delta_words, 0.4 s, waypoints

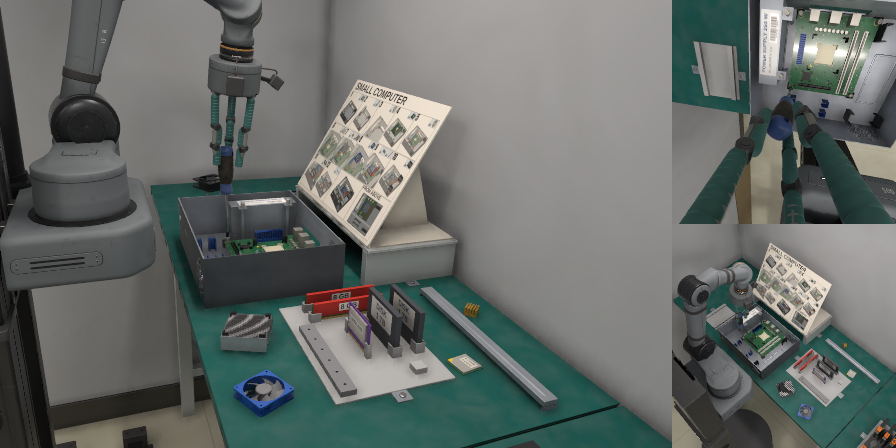R -208 284 1120, -11 99 9, 94 13 -32, 36. Base. Camera 491, 2 35 94, 100 -5 0

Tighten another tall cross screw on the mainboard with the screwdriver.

R right 9 up 65 near 2 tipaway 2 ccw 18 tipright 3 close 35 B500500500
